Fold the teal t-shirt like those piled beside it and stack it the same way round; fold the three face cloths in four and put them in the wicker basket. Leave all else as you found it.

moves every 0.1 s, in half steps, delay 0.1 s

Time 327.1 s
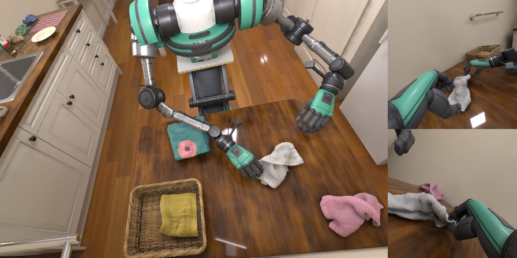C555 R527690316547578459544439434000t516544622i524556625m505555624r487552622l472554609e423649394 L569664350451585484529534590040t515481625i521426625m504426625r487425622l472424609e594644461

Rt504528484m500491496
Rt504529484i491486493m500490495r500498500l500498500
hold
Ri493484492
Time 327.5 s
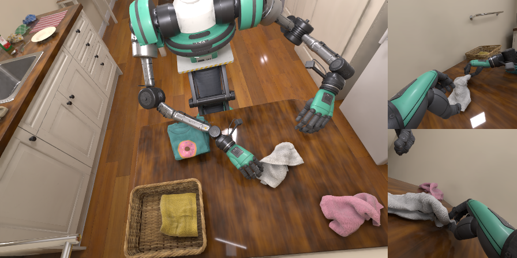C555 R527690316547578459544439434000t515545622i527552625m504556625r487551622l473553609e423649394 L569664350451585484529534590040t515481625i521426625m504426625r487425622l472424609e594644461

Ri497481491m501489495
hold
hold
hold
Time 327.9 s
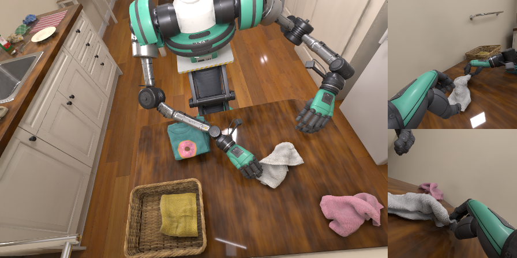C555 R527690316547578459544439433000t513547621i523554625m504556625r487549622l472551609e423649394 L569664350451585484529534590040t515481625i521426625m504426625r487425622l472424609e594644461

hold
R500498500 L500502502
R500492500e507504513 L500502502502500500500e498494500
R500482500e511502524 Le496488499
R500474500e513494526 Le494484499
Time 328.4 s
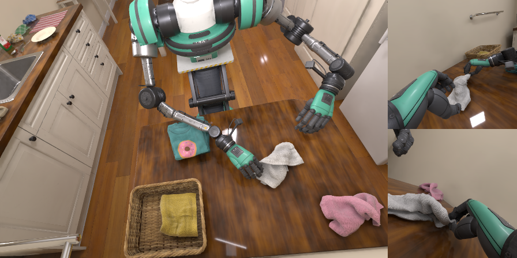C555 R527688316547578459544439434000t514546621i525554625m504557625r487549622l472551609e423649395 L569664350451586484529533590040t515481625i521426625m504426625r487425622l472424609e594644461

R498472502e513486524 L498502500e492482502
R500470502e515480524 Le490478502
R500464500e514472522 L500502500e488474500
R498462500e514466520 Le486472501
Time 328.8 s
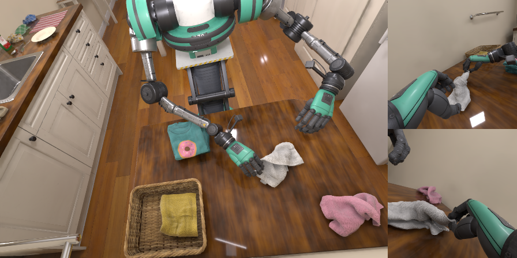C555 R528682316547578459544439434000t514546621i525554625m504557625r487549622l472551609e426646400 L569664350451586484529533590040t515481625i521426625m504426625r487425622l472424609e592640461

R500460502e514462518 Le486470501
R500458500e513460516 Le485470499
R498460500e513460516 Le485470499
R500460500e513460516 L498500500e485470497
